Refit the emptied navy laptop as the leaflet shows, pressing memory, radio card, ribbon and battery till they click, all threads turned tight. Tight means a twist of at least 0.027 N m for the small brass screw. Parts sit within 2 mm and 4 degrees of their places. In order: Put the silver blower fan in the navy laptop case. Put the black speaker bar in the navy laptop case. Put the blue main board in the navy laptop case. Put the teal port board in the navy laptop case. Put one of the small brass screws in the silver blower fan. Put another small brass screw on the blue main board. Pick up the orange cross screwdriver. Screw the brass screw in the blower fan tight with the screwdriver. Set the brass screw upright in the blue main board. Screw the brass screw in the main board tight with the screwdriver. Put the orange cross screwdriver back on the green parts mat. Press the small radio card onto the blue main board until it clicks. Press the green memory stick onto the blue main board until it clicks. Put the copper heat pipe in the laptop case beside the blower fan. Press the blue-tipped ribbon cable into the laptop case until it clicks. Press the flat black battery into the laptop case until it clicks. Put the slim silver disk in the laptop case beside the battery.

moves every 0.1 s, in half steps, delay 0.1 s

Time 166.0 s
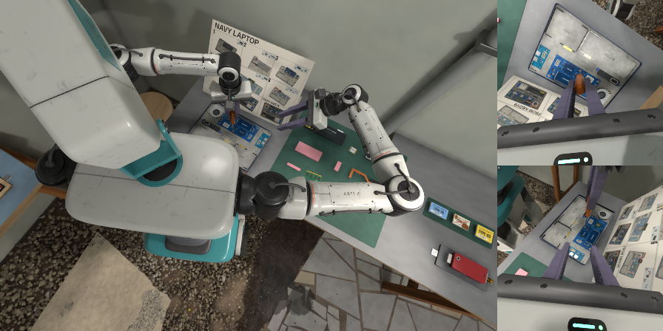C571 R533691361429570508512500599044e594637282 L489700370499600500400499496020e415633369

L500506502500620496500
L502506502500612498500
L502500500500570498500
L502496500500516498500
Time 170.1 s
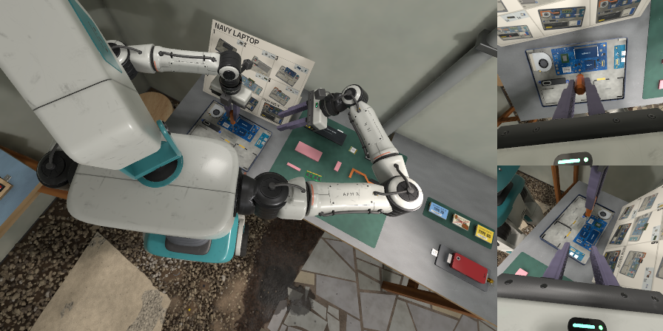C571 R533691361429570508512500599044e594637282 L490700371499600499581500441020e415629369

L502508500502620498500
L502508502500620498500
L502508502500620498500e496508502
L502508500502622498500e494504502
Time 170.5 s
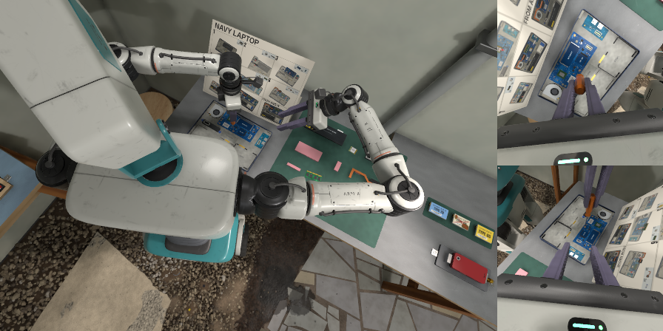C571 R533691361429570508512500599044e594637282 L490700371499600500505500400020e415631369

L500506500502622498500e494506502
L500506502500620498500
L500506502500620498500
L500506502500620498500e494504502
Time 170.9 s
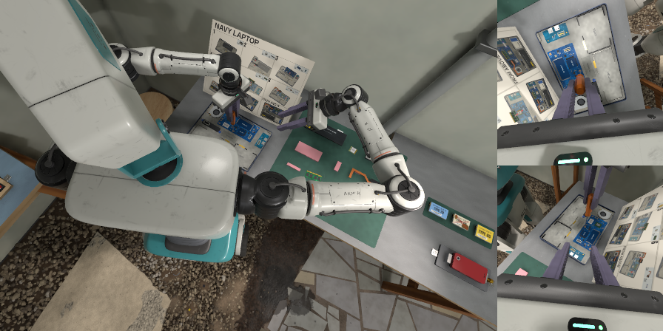C571 R533691361429570508512500599044e594637282 L490700370499600500425499434020e415632369

L500506502500620498500
L500506502500622498500
L500506500500622498500e496504500
Re500508500 L500506502500620498500
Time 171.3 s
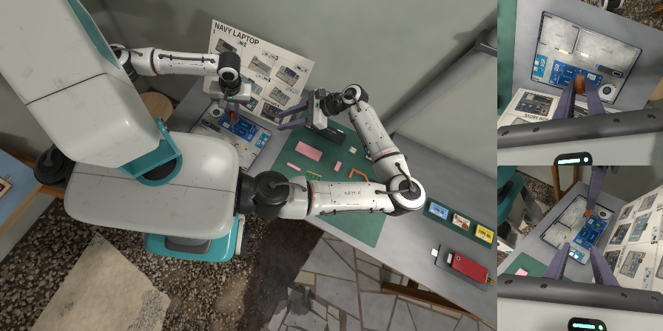C571 R533691361429570508512500599044e594636282 L489700370500600499402500518020e414633370

L502506502500612498500
L502502500500572498500
L500496500500518498500
L502496500500456498500
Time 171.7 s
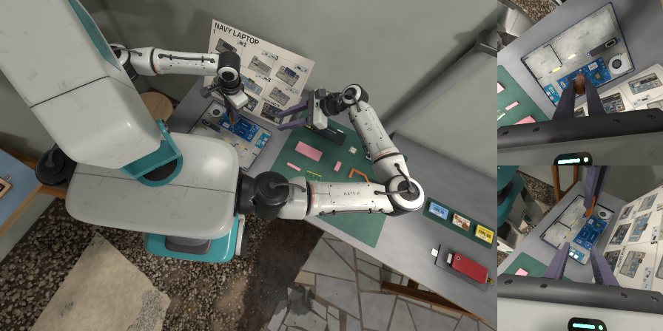C571 R533691361429570508512500599044e594637282 L489700371500600500440500580020e414632370

L502498500500406500500
L500500500500386500500
L502500500500382500500e500494500
Re500500500 L502500498500382500500
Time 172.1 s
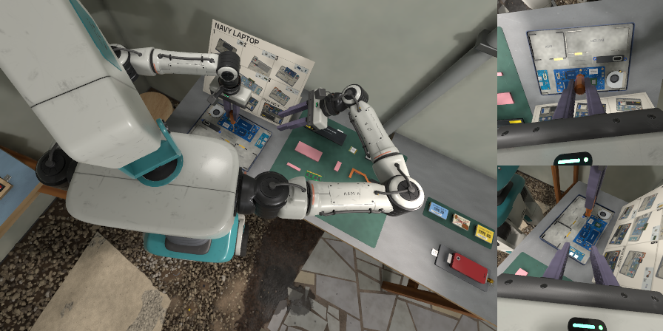C571 R533691361429570508512500599044e594636282 L490700371501600500403501524020e414632370

L500500500500382502500e504492498
L500500500500382502500
L502496502500382500500
L500500500500382500500e498494500
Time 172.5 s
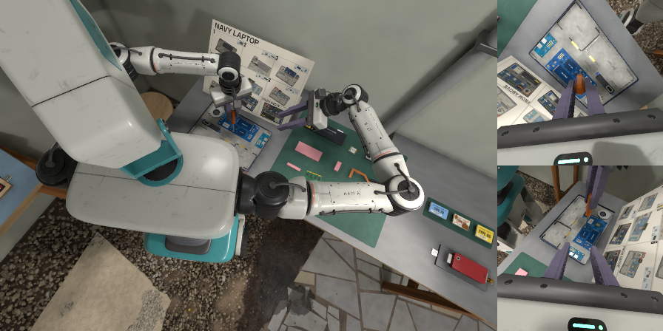C571 R533691361429570508512500599044e594637282 L490699371500600500421500439020e415631369

L500500502500382500500
L502500502500382500500
L500500500500382500500e504490498
L500500502500382500500
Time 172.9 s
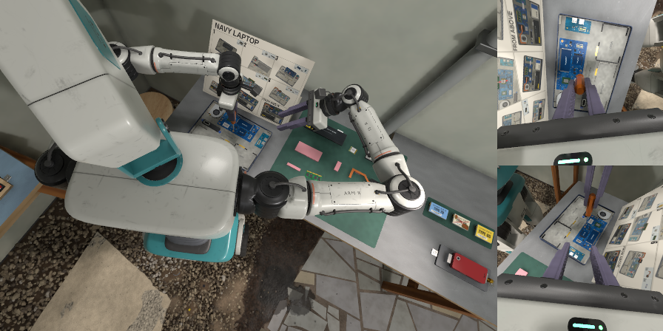C571 R533691361429570508512500599044e594637282 L490700371500600500498500400020e415630369

L500500500500382500500
L500498500500382500500
L498500502500382500500e498492500
L498500502500380500500
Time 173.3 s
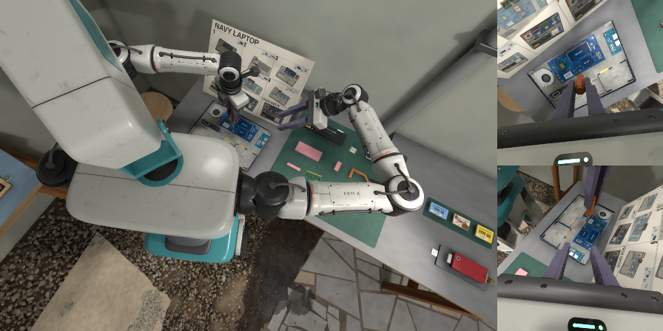C571 R533691361429570508512500599044e594637282 L490699371499600500577501436020e415629369

L498500500500380500500
L498500500500382498500e496490500
L498500500500382498500
L500500500500382500500
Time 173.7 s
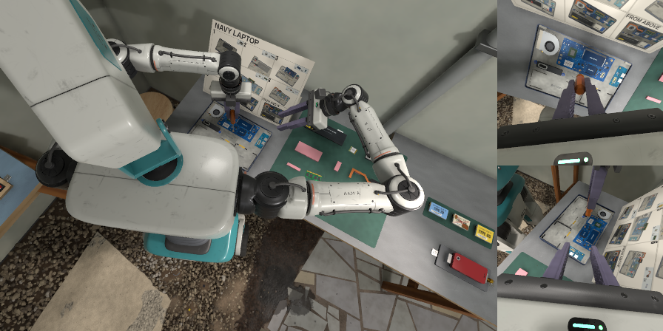C571 R533691361429570508512500599044e594637282 L490700371500600500600500509020e415627369

L500500498498390500500e504488498
L500504498500432500500
L498508500500476500500
L500508500
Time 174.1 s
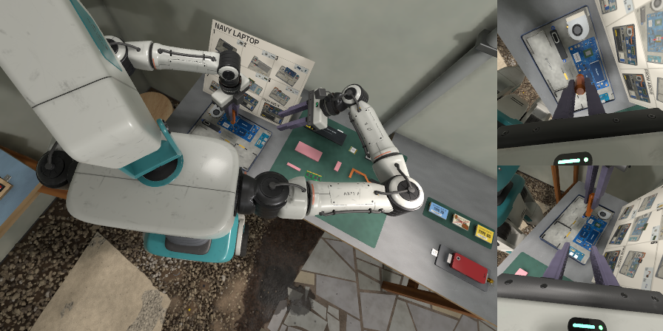C571 R533691361429570508512500599044e594637282 L489700371500600500566500575020e415625369

hold
hold
L500508500500550500500
L500508500500600500500
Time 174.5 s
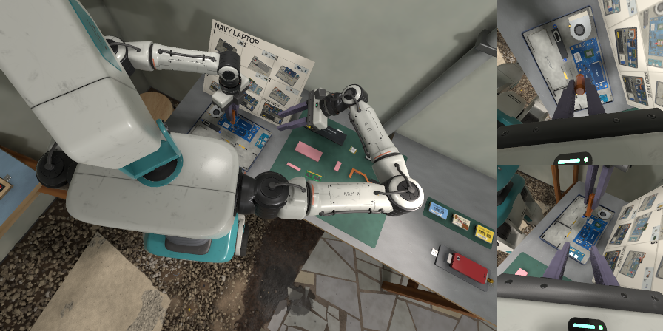C571 R533691361429570508512500599044e594637282 L489700371500600500566501575020e415626369

L500508500500620500500
L500508500500622500500e498512502
L502508502500620500500e502504500
L502508502500620500500
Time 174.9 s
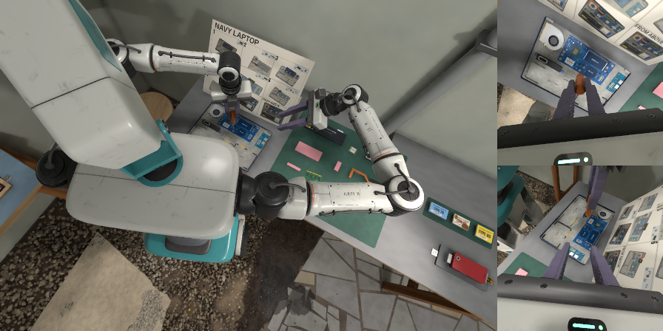C571 R533691361429570508512500599044e594637282 L490700371500600500600500504020e415628369

L502508502500620500500
L502508500500620498500
L502508500502622498500e496508502
L502508500502622498500e500500500
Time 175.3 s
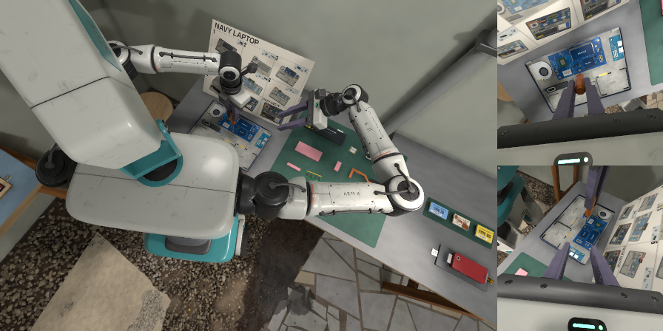C571 R533691361429570508512500599044e594637282 L490700371499600499566500425020e415630369

L502508502500620498500
L502508502500620498500
L502508500500620498500
L502508500502622496500e498502502
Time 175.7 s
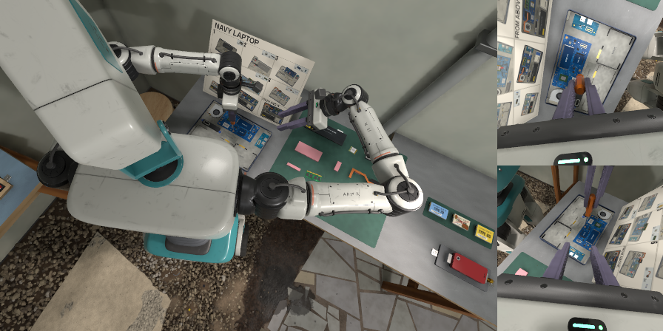C571 R533691361429570508512500599044e594638282 L490700371499600499482499402020e415631369

L502508500500622496500
L500506500500620498500
L500506500500620498500
L500506502500620498500e496508502
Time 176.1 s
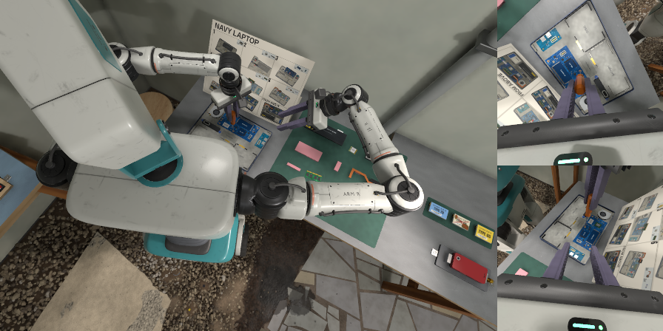C571 R533691361429570508512500599044e594637282 L490700370499600500407499463020e415632369

L500506502500620498500
L500506502500620498500e494506502
L500506502500620498500
L502506502500612498500
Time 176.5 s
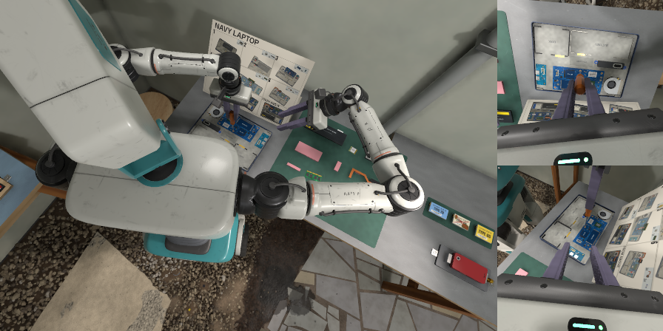C571 R533691361429570508512500599044e594637282 L489700370499600500408500539020e414632370

L502502500500572498500e500496500
L502496500500520498500
L502496500500456498500
L502496500500406498500
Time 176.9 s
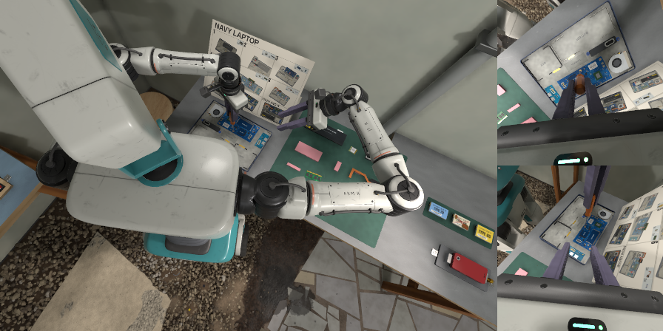C571 R533691361429570508512500599044e594637282 L489700370500600500439500579020e414632370

L500500500500386500500
L500500500500382502500e506492498
L502500500500382502500
L502500500500382500500
